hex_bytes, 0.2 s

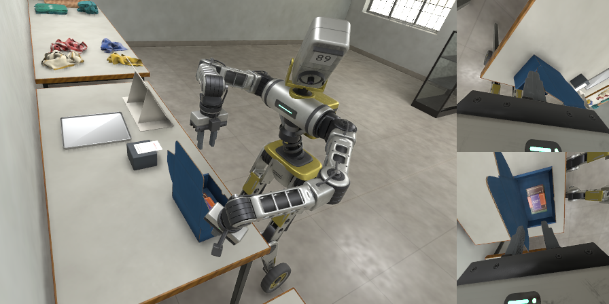R 3 550 793, 0 100 0, 84 0 54, 35. L 62 694 550, -18 90 41, -82 -37 44, 0. Base. Camera 892, 8 58 81, 99 -14 0

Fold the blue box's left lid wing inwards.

7D57117F3809800838AF08898EC83E760759866FEF800800800
